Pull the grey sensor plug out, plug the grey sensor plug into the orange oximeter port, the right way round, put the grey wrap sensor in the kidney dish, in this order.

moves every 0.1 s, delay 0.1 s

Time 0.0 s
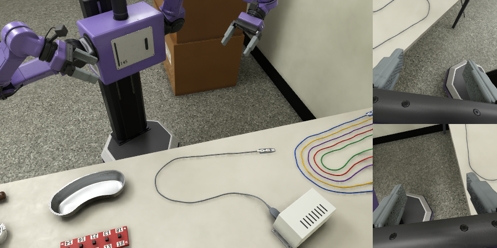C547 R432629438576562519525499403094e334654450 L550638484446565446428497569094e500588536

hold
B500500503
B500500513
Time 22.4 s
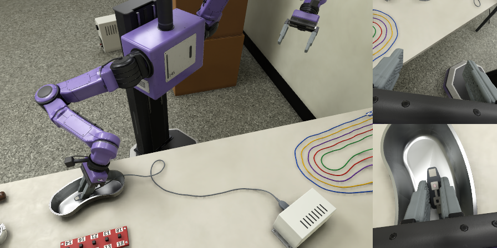C547 R416710372453583470446501584020e381667446 L607638488459565436415497552094e547588529

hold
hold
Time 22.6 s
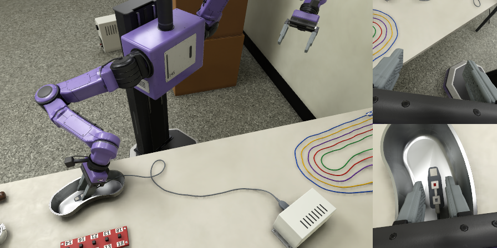C547 R416710372453583470446500584034e381667446 L607638488459565436415497552094e547588529

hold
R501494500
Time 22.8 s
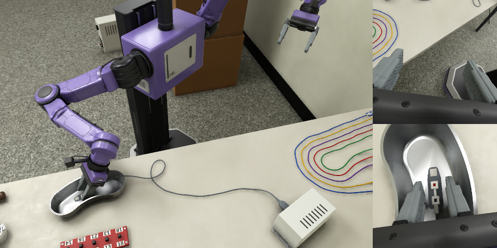C547 R416710372453583470446500584034e381667446 L607638488459565436415497552094e547588529

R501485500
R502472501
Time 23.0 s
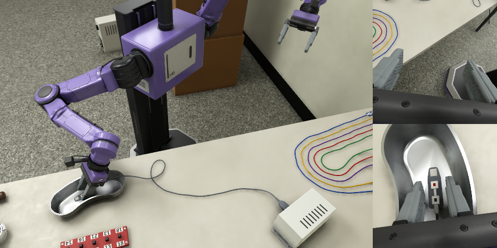C547 R416709372453583470446501584034e381667446 L607638488459565436415497552094e547588529

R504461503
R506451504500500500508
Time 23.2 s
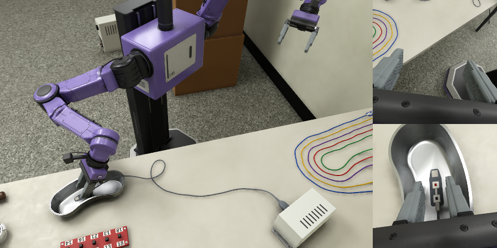C547 R417704372453583470446501584034e381666445 L607638488459565436415497552094e547588529

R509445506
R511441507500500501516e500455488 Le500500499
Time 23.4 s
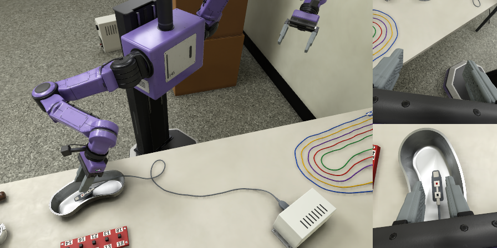C547 R418695373454583469446501584043e380663444 L607638488459565436415497552094e547588529

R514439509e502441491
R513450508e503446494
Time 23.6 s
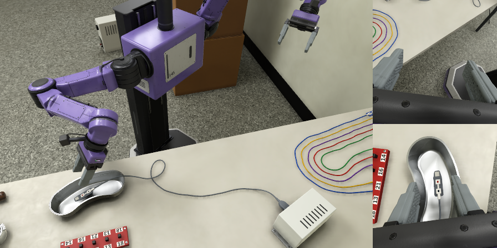C547 R420684374453583469446501584050e380656442 L607638488459565436415497552094e547588529

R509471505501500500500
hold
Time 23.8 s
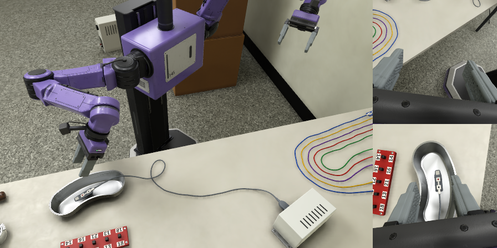C547 R422675376453583469446501584050e381645441 L607638488459565436415497552094e547588529

R500499500
hold
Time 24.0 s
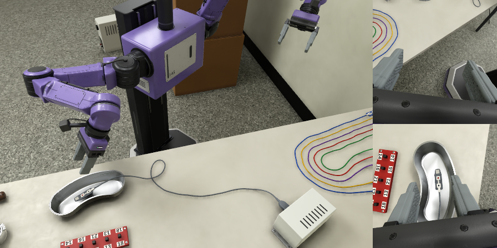C547 R423674376453583470446500584050e381643440 L607638488459565436415497552094e547588528

hold
hold
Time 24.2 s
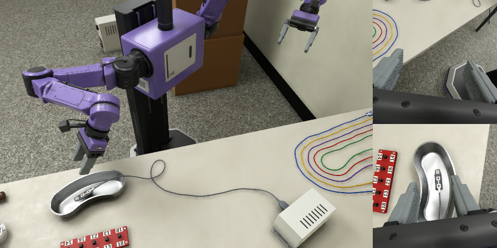C547 R423674376453583470446500584050e381643441 L607638488459565436415497552094e547588528

hold
hold
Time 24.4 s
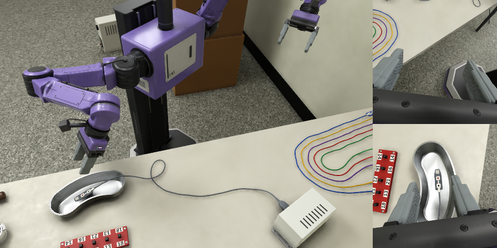C547 R423674376453583470446500584050e381642441 L607638488459565436415497552094e547588528

hold
hold
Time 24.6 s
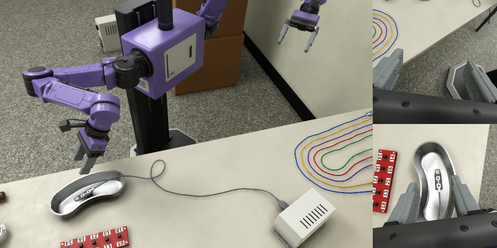C547 R423674376453583470446500584050e381642441 L607638488459565436415497552094e547588528

hold
hold
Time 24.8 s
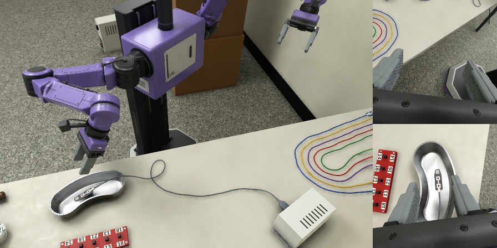C547 R423674376453583470446500584050e381642441 L607638488459565436415497552094e547588528

hold
hold
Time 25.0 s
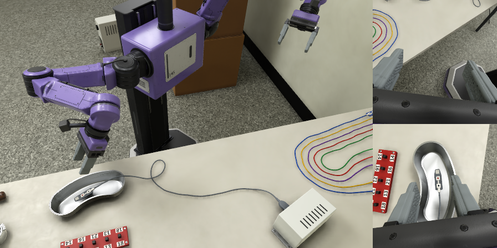C547 R423674376453583470446500584050e381642441 L607638488459565436415497552094e547588528

done
